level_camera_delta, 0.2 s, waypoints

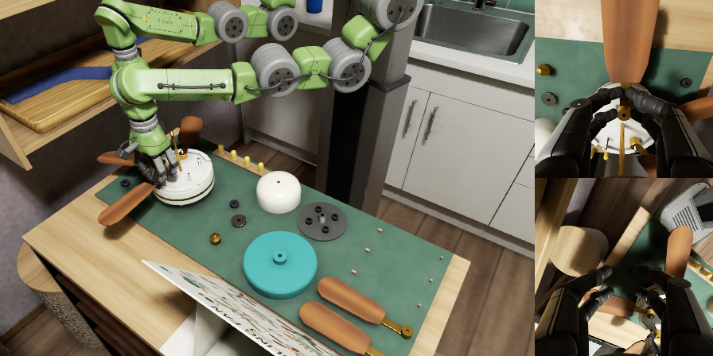R -377 613 950, 0 100 -1, 100 0 0, 31, tips 19 -24 146, 18 23 147, -18 24 146, -18 -23 147. L -291 666 715, -1 100 -1, -84 0 54, 1, tips 19 9 145, 18 -8 146, -18 -15 146, -18 17 146. Base. Camera 786, -2 69 72, 100 3 0

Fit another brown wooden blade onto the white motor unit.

R500501500502500500501t500500500i500500500m500500500r500500500 L500513500500501500501t500487494i500521489m500521491r500478491 B500500500
